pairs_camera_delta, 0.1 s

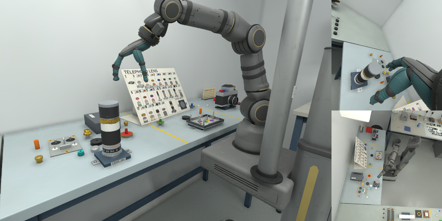R -105 -99 536, -2 96 26, -99 -7 16, 80, tips 13 -7 104, 20 86 105, 5 86 105. Base. Camera 314, 2 -96 -27

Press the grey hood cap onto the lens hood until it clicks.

position x=+2 y=-1 z=+0 rotation rx=+0.1 ry=+0.1 rz=-0.2 grip=+1 thumb thumb_x=+0 thumb_y=+0 thumb_z=+0 index index_x=+0 index_y=+0 index_z=+0 middle middle_x=+0 middle_y=+0 middle_z=+0 | base forward=+0 left=+0 turn_left=+0.0
